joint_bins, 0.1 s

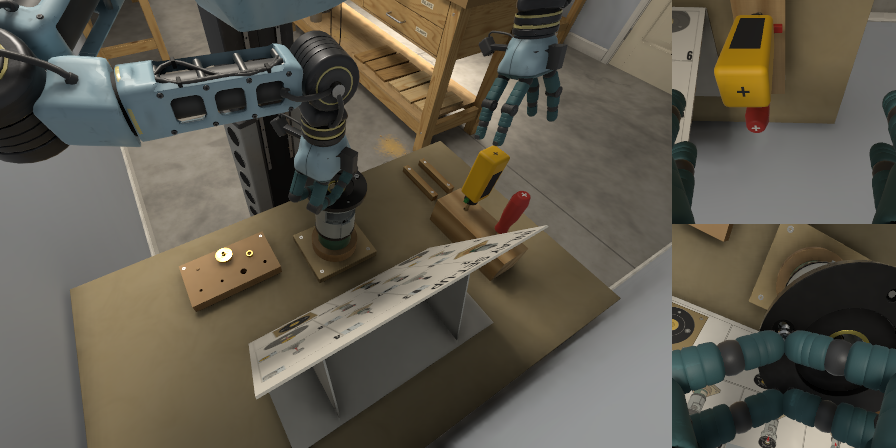R joints 62 56 -82 129 68 -88 -32, 349 -168 1019, 0 0 -100, -24 97 0, 0, tips 19 -7 110, 19 8 109, -19 5 108, -19 -6 108. L joints 68 49 -72 116 63 -86 -37, 486 150 1095, 31 -6 -95, 19 98 0, 112, tips 19 66 131, 19 -66 131, -19 -66 131, -19 66 131. Torso joints 854. Base. Camera 631 -408 1442, -43 42 -80, 67 74 2

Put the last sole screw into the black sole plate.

128 128 129 129 129 127 128 0 128 128 128 128 128 128 128 128 128 128 128 128 128 128 128 128 128 128 128 255 128 128 128 128 128 128 128 128 128 128 128 128 128 128 128 128
